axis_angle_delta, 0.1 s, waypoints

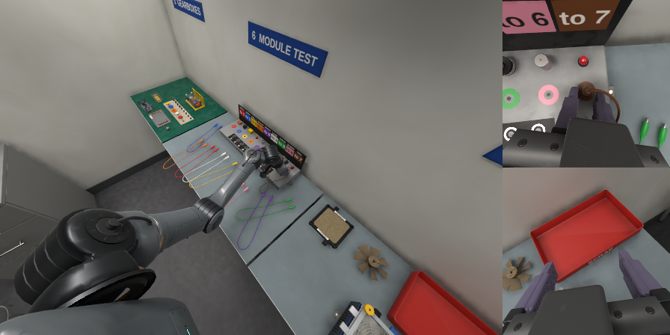R 454 -431 225, 68 -30 -67, -41 -91 0, 94. L 656 326 67, 47 -13 -87, -26 -96 0, 25. Base. Head 50 55. Camera 206 56 798, 37 45 -82, 77 -64 0

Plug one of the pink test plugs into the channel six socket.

right rotation: 0.25 0.67 0.70 0.8
left position: -0.4 0.1 0.7; rotation: -0.33 -0.89 -0.32 0.1
base: 0.0 0.0 0.0
head: -0.6 0.1
